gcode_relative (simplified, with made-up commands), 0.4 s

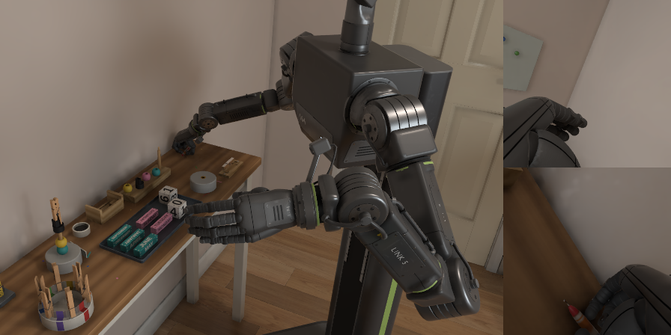R 292 -637 -1, -11 -17 -98, 82 -57 0, 4, tips 15 27 91, 15 51 91, 6 37 62, -8 34 56, -18 33 50. L 451 347 450, 54 -76 -37, -84 -51 -17, 81, tips 13 10 103, 18 -89 104, 3 -89 105, -11 -90 102, -24 -88 86. Base. Camera 614 921 853, -30 -81 -49, -95 32 5

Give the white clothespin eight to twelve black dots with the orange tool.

T1 G91 G1 X0.0 Y0.0 Z0.0 A0.0 B0.0 C0.0 S0.0
T1 M100 (thumb) 0.1 2.1 0.1
T1 M100 (index) 0.1 -2.1 0.0
